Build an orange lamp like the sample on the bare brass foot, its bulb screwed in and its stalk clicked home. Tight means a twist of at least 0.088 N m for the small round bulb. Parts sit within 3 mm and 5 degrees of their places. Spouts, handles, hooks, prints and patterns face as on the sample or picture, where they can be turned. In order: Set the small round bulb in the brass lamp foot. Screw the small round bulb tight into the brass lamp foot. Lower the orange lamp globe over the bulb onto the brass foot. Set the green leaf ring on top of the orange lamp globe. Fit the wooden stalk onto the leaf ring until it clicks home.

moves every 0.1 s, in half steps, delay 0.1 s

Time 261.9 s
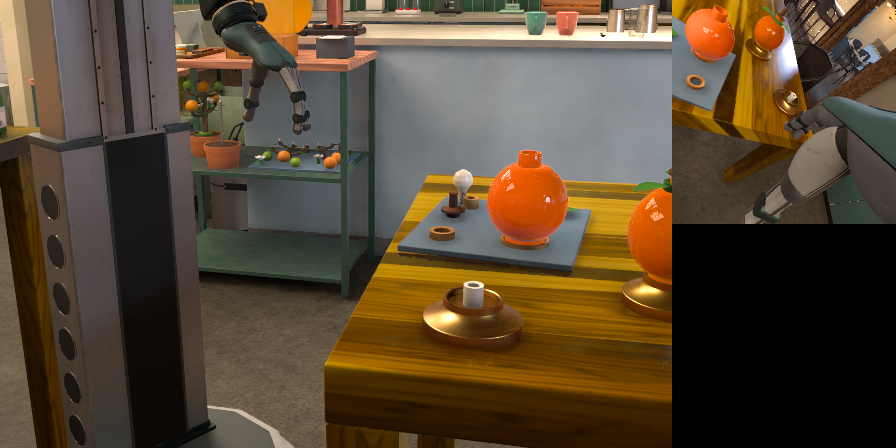C517 R476545541500600501570500429096t515488623i521606624m504606625e484416527

hold
Rm500498500
Ri498500500m500481499
Ri496500500m500456485
Ri495500500m501445462
Rm502458456
Ri498500500m502482468
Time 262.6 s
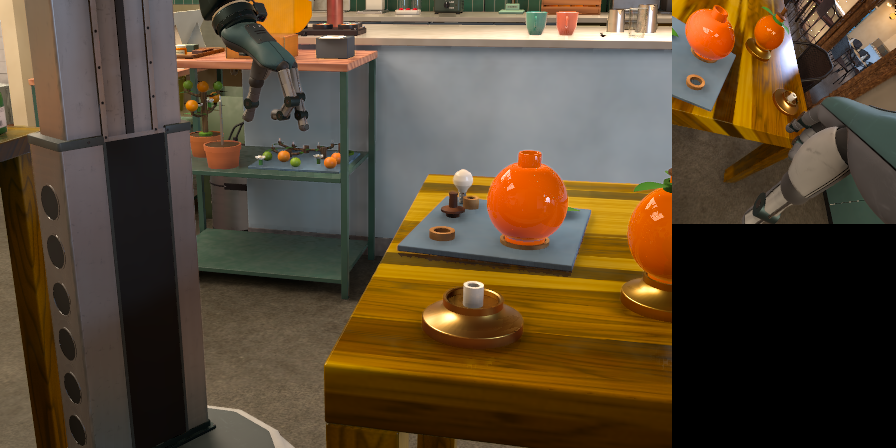C517 R476545541500600501570500429076t515488623i517605624m505553600e484416527

hold
Rm500499494
Rt500501500i499499500m500500496
R507500505498496498500t500511501i499489501
R516500513496492497500t500514501
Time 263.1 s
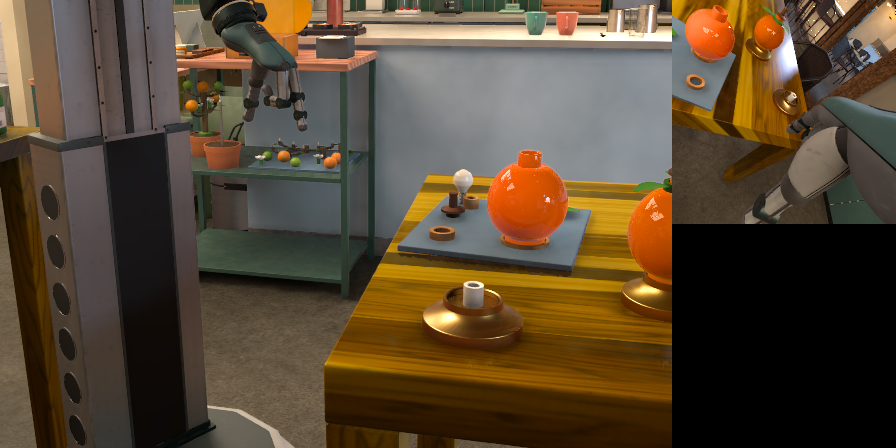C517 R476545541501600500570500429070t515489623i515604624m506544575e484416527

R532498526495484493500t500515501i500486501
R546498537492476490500t500513500i500487500
R557500547490470488500t500505500i501498500
R560500549490470486500t500513500i501489500m500500498
R562498552491470484500t500505500i500495500m500500499
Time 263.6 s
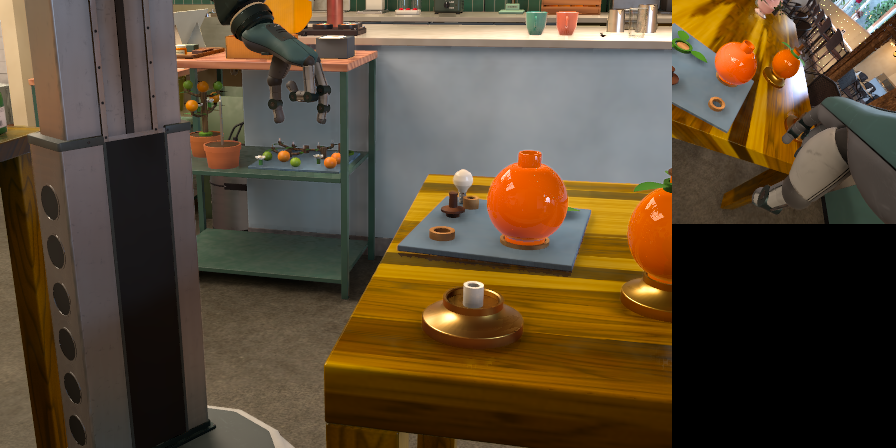C517 R486545549508600495582490444043t515507624i515587625m506544575e493419537

R563498554491470482500t500513499i500486499m500500499
R567498555491470480500t502527495i502473495m500500497
R569500557491472480500t500498500i500502500m500500501
R573500560493472481500
R578500563495472481500m500500502
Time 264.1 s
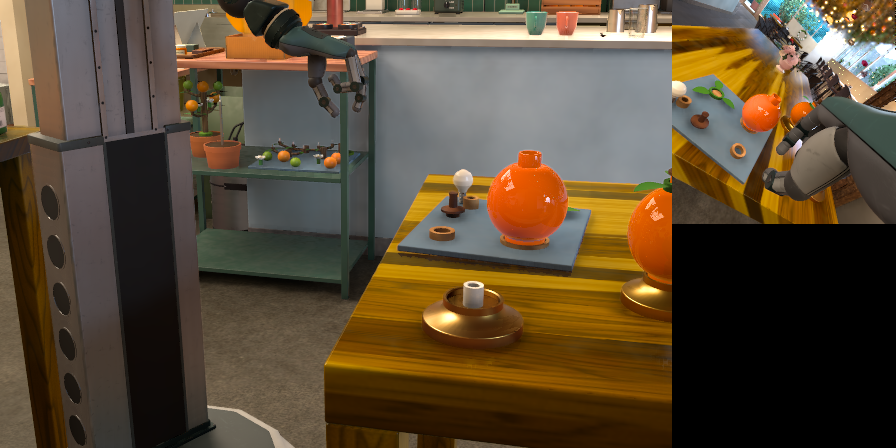C517 R504544562526596491591473468018t516524623i516570625m506544573e504424556

R580502563497472483500
R582504566496474487500
R584504566499476492500
R584506566500478498500
R584510564501480504500
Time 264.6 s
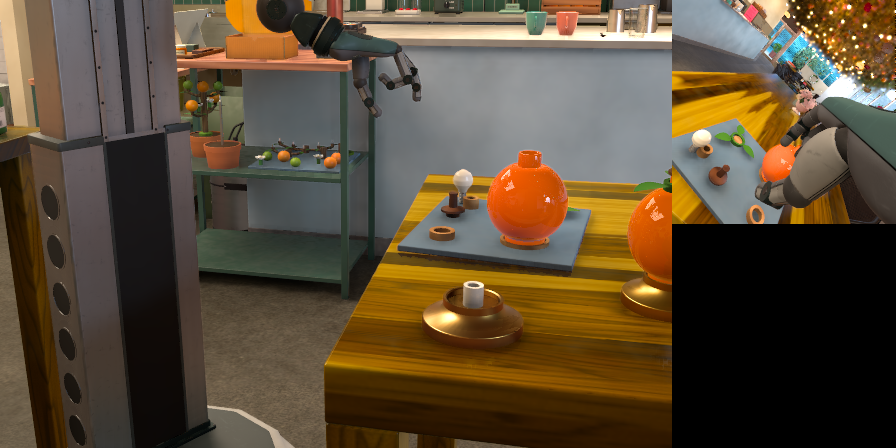C517 R525545579538593496592462489035t515513624i515581625m506544574e509425575

R584512564501482508500
R582512562500484510500
R575510558500486512500
R561508548500490510500
R543504534501492508500
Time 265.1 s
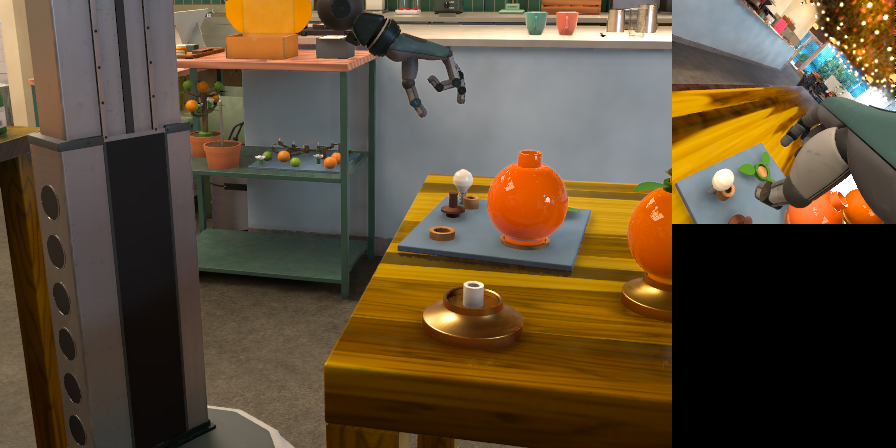C517 R546549594530595501595470503035t515513624i515581625m506544574e509419588

R523502518
hold
hold
R500502500500500502500
R506512499499500506500
R513526498499500514500
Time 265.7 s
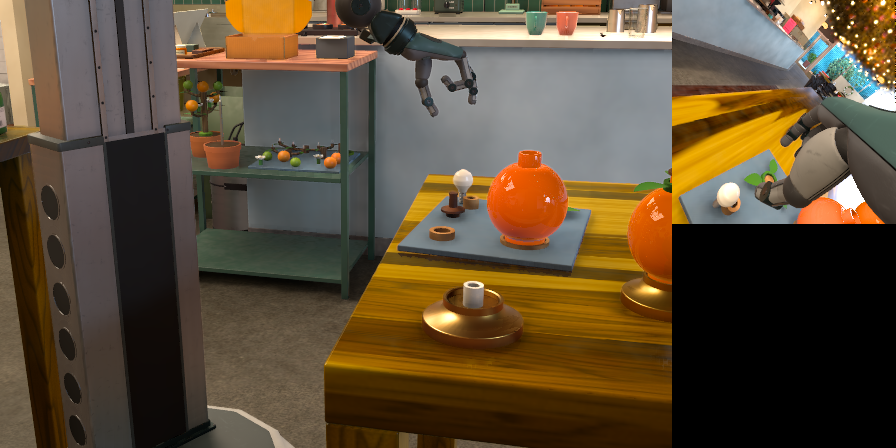C517 R550549597527596502596473506035t515513624i515581625m506544574e509418591

R521544496500502524500
R527560495499502530500
R527572497499500530500
R523574498497500526500
R513562498499500516500
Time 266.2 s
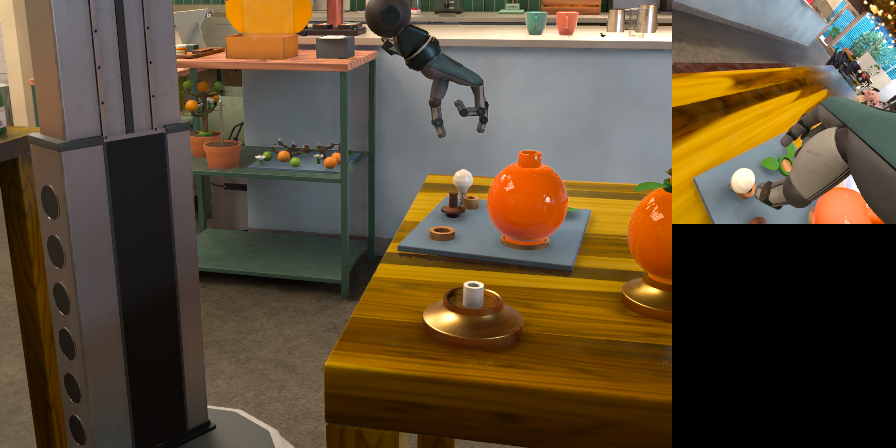C517 R554562597507600501600493505035t515513624i515581625m506544574e510424591

R505544497
R500522498
hold
R500500500
hold
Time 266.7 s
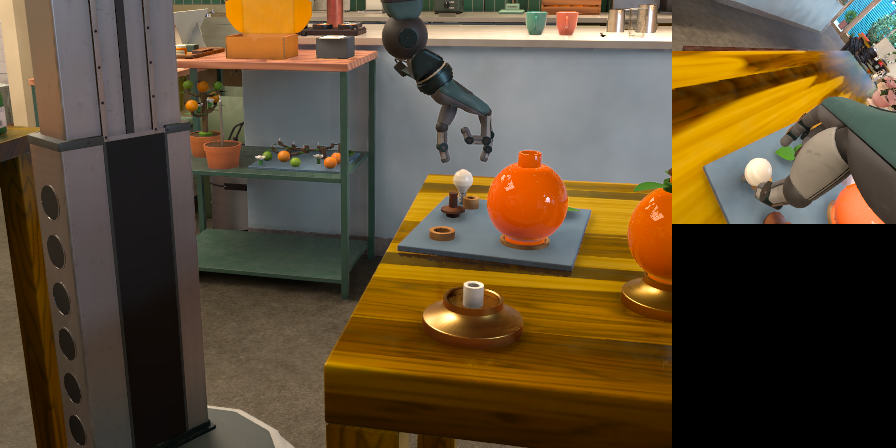C517 R556572596500600500600500505035t515513624i515581625m506544574e510433590

hold
R498508500
R498518500
R498532500
R500538500
R500534500
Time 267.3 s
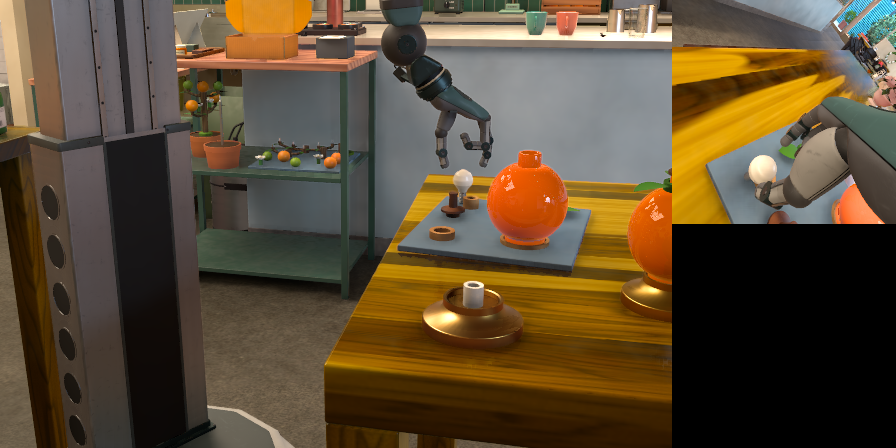C517 R556577596500600500600500505035t515513624i515581625m506544574e510439590

R500524500
R498514500
hold
hold
Rt500506500i500495500
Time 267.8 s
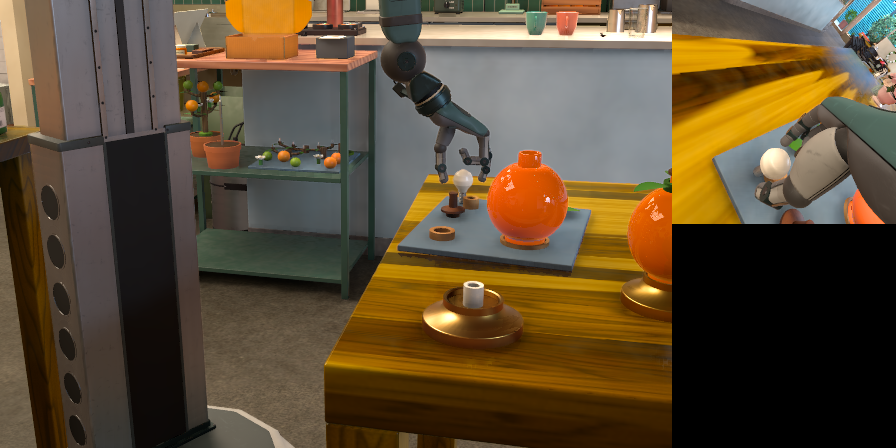C517 R556581596500600500600500505035t515513624i515581625m506544574e510442590

hold
Ri500495500
Rt500504500i500495500
Rt500504500i500495500
Ri500496500
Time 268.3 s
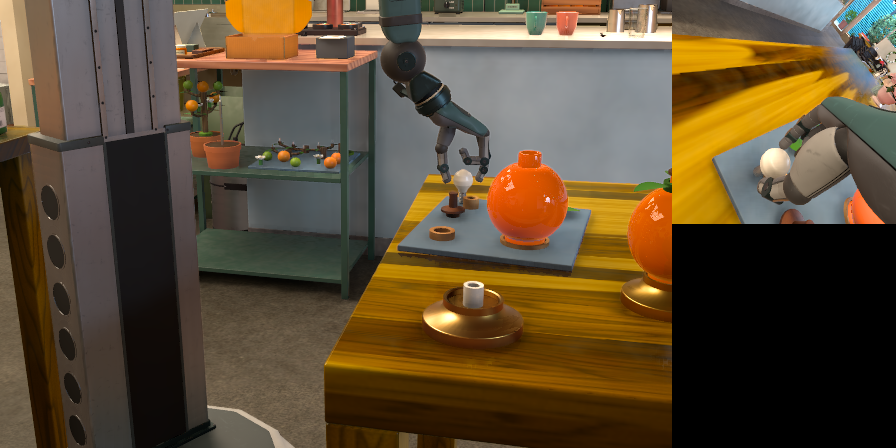C517 R556581596500600500600500505026t515519624i515575625m506544574e510442590

Rt500504500i500496500
Rt500504500i500496500
Rt500504500i500496500
Rt499500500i500499500
Rt500504499i500496499m500500499
Rt501508498i501492498m500500497
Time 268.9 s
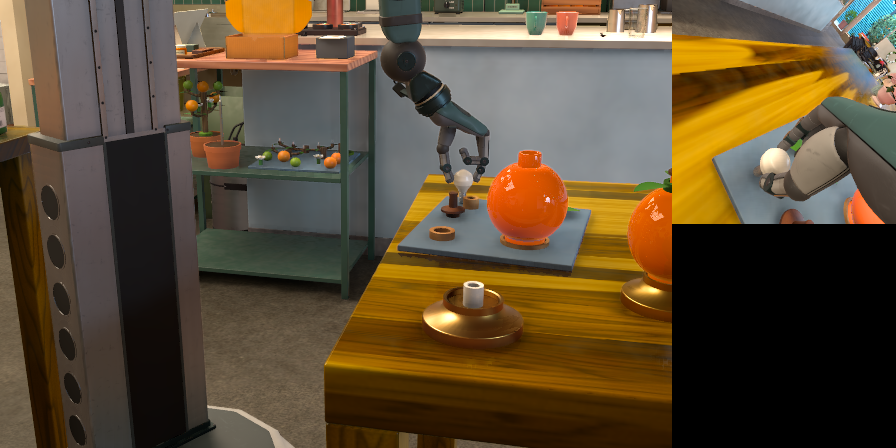C517 R556581596500600500600500505019t515523625i515570626m506544574e510442590

Rt501511498i501490498
Rm500500497
Ri501490498m500500497
Rm500500497
Rm500500497
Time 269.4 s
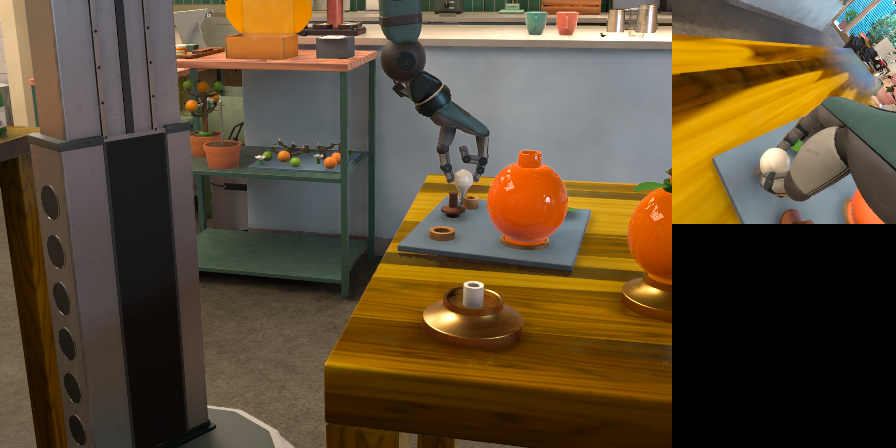C517 R556581596500600500600500505017t516525624i515569625m506544570e510442590

R500498500m500500497
R500488500
R500476500m500500497
R500456498
R501440496
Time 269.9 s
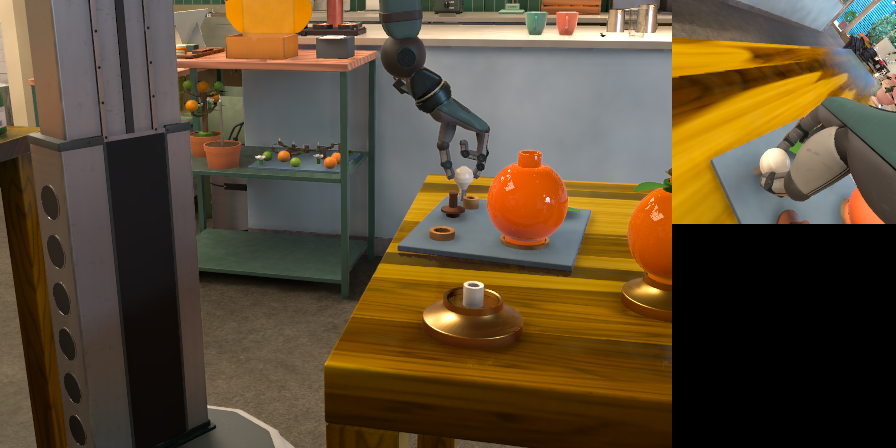C517 R556579596500600500600500505017t516524624i515568625m506544566e510440590

R498426477500504500500m500501498
R492424454500510502500
R489436425500516502500
R485456404500522500500
R485472392500524500500
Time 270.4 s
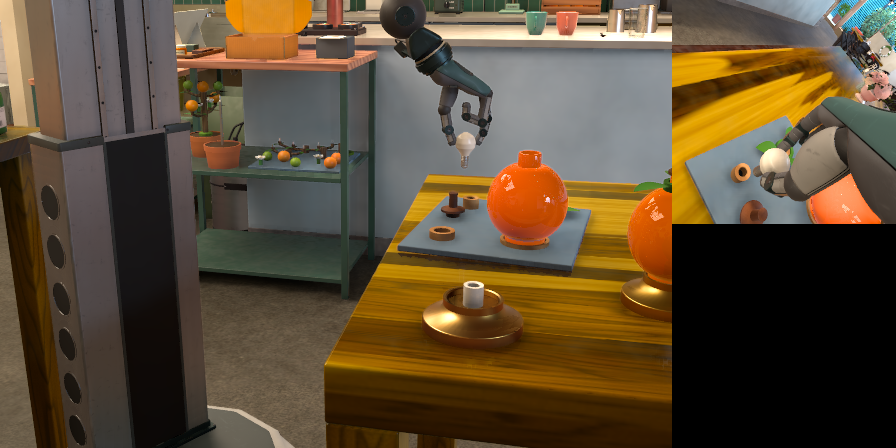C517 R554562588500600500600500499017t516524624i515568625m506545563e509422585

R484482387500526500500
R484486385500526500500
R484488385500524500500
R482492385500524502500
R480494385500524502500
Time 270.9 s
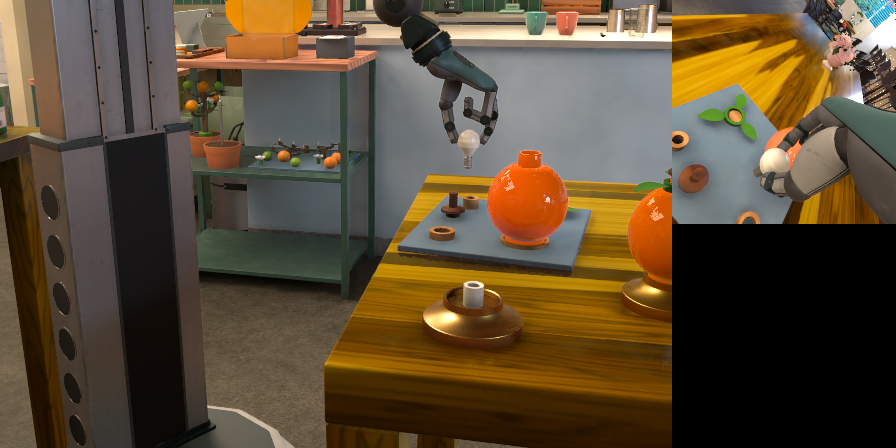C517 R551557560500600500597500477017t516524624i515568625m506545563e506417567

R482494383500524500500
R482496383498524500500
R482498385498524500500
R480500385500524500500
R481502383500522500500
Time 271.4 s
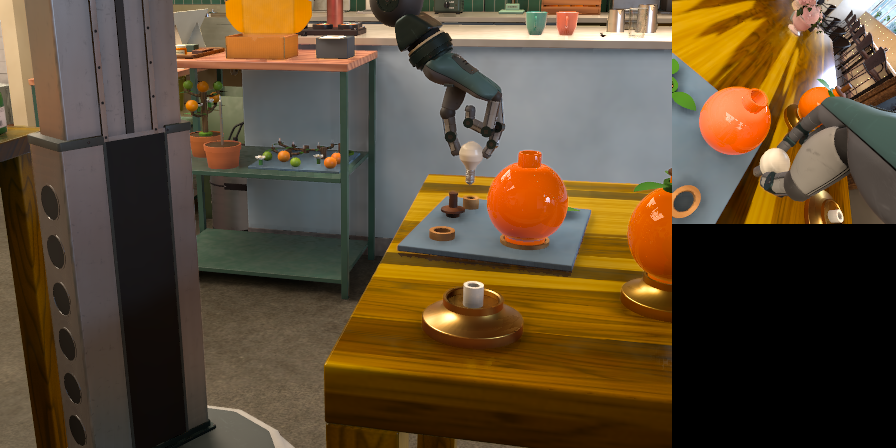C517 R547556532500600500590500456017t516524624i515568625m506545563e500417550

R482504385498522500500
R482504385498520500500
R482506385500520500500
R480508385500520500500
R480510385500520500500
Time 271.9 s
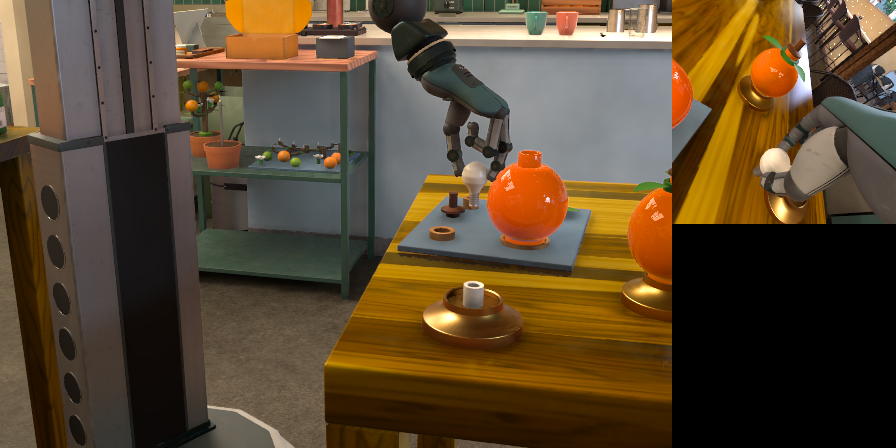C517 R543557503500600500580500440017t516524624i515568625m506545563e493421536

R481514389498518500500
R482516395498516500500
R483518412498512500500
R486520430498510500500
R491524460
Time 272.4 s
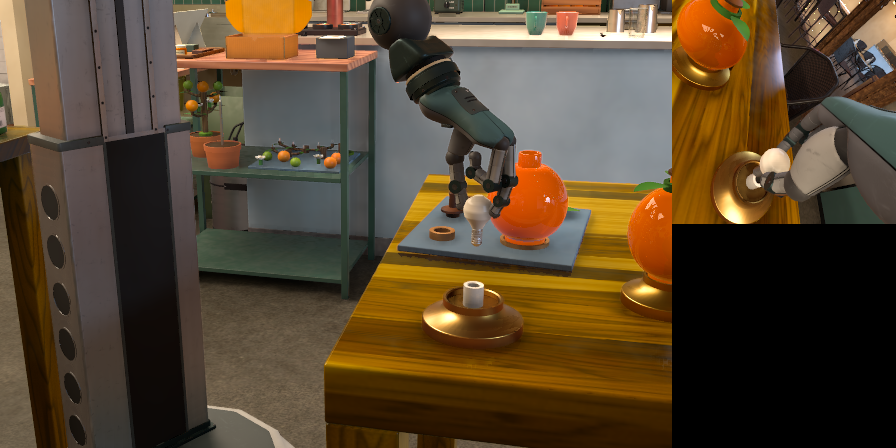C517 R539560476500600500570500429017t516524624i515568625m506545563e485431525

R497524483
R499516496
R498506500
hold
hold
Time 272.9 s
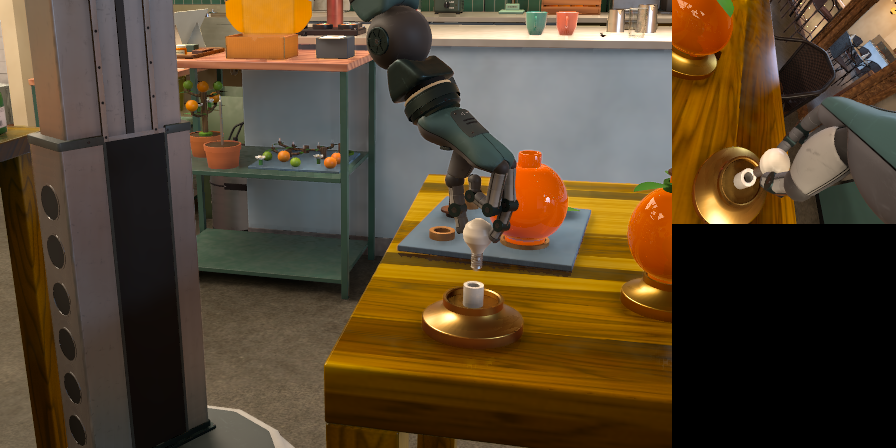C517 R538565471500600500568500427017t516524624i515568625m506545563e483438524

R500500500
R500504502
R498508502
R498512502
R498512502
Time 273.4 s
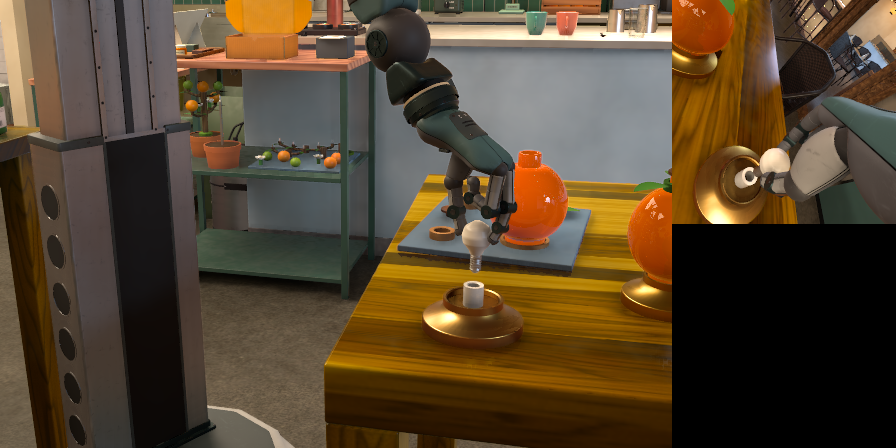C517 R537566471500600500568500427017t516524624i515568625m506545563e483438524

R498512502
R498512500
R500512500
R500512500
R500512500
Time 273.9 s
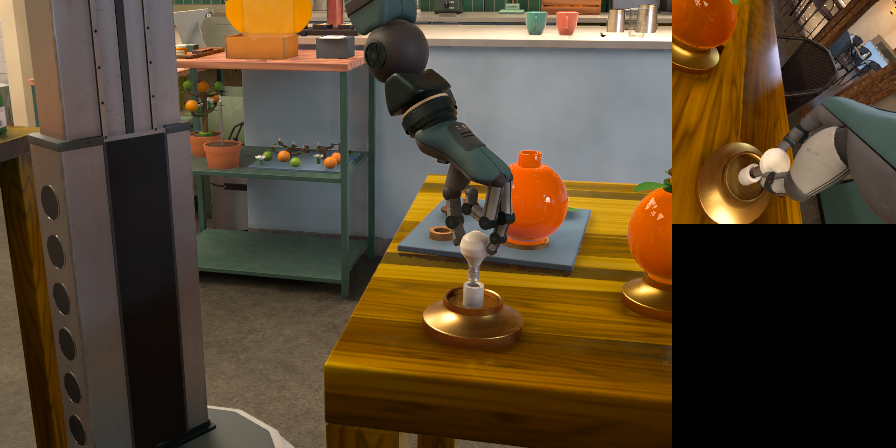C517 R537569471500600500568500427017t516524624i515568625m506545563e483441524

R500512500
R500512500
R500512500
R500512500
R500512500
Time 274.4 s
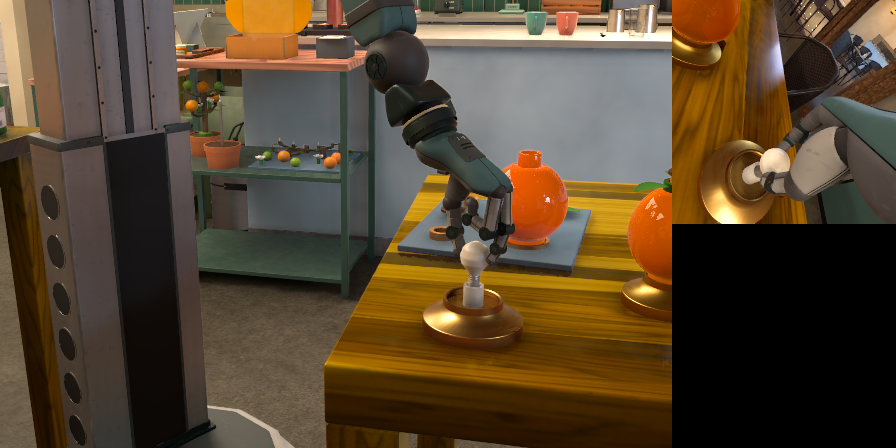C517 R537572471500600500568500427017t516524624i515568625m506545563e483445524

R500510500
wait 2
Rt501507498i501493498m500500501
Rt500497500i500503500m500500502
Rt499495500i501505500m500500503
Rt493497500i507503500
